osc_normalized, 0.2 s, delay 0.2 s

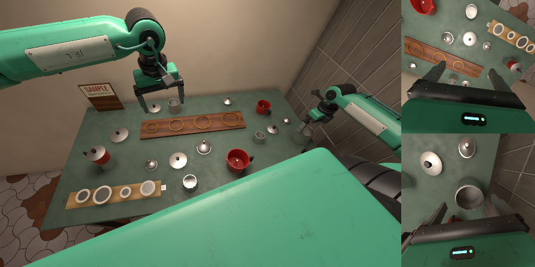R 362 -699 106, 0 1 -100, 1 -100 -1, 109. L 501 -49 363, 0 1 -100, 0 100 1, 107. Base. Camera 122 -30 716, 53 -20 -82, -36 -93 0

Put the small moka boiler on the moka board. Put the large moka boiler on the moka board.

[-0.005, -0.003, -0.003, 0.000, 0.000, 0.000, -0.69, -0.179, -0.007, -0.279, 0.000, 0.000, 0.000, -0.35, 0.000, 0.000, 0.000]
